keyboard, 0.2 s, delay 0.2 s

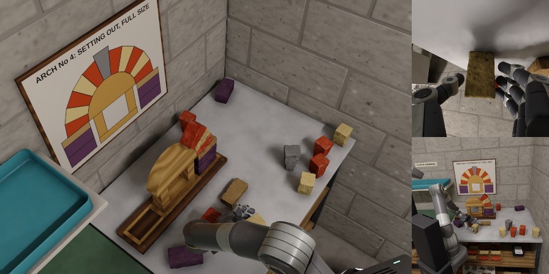R 158 1312 677, 67 61 43, -54 0 84, 65, tips 0 -45 175, 30 43 178, 0 43 178, -30 43 178. Base. Camera 1376, 0 77 64, 100 1 0

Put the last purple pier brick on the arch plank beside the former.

> a6 r35 w3 i2 e1 j2 z25 thumb 0 -14 0 index 0 14 0 middle 0 14 0 ring 0 14 0
